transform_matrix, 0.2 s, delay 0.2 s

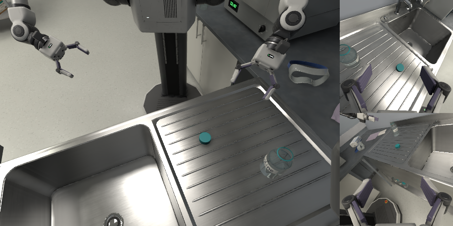R 560 -239 235, 24 88 -41, 86 -39 -33, 96. L 659 350 242, 68 -43 -59, -37 -90 23, 96. Camera 1077 194 685, -58 -13 -81, -13 99 -6
right matrix: 0.455 0.858 0.239 0.560 0.273 -0.390 0.879 -0.239 0.847 -0.335 -0.412 0.235; gripper: 0.096
left matrix: 0.631 -0.366 0.684 0.659 -0.057 -0.901 -0.430 0.350 0.774 0.232 -0.589 0.242; gripper: 0.096

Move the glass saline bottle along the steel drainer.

right matrix: 0.312 0.932 0.183 0.586 0.208 -0.255 0.944 -0.147 0.927 -0.256 -0.274 0.191
left matrix: 0.555 -0.171 0.814 0.712 0.024 -0.975 -0.222 0.427 0.831 0.143 -0.537 0.193
